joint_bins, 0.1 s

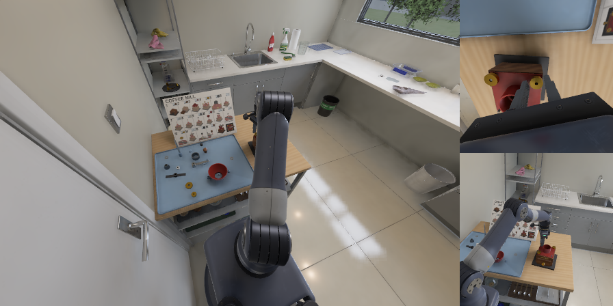R joints 28 61 50 0 70 -130, 593 -288 115, -1 0 -100, 98 21 -1, 33. Torso joints 546. Base. Camera 13 123 748, 60 -24 -76, -38 -93 0

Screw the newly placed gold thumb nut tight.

128 129 128 128 127 128 76 128 128 128 128
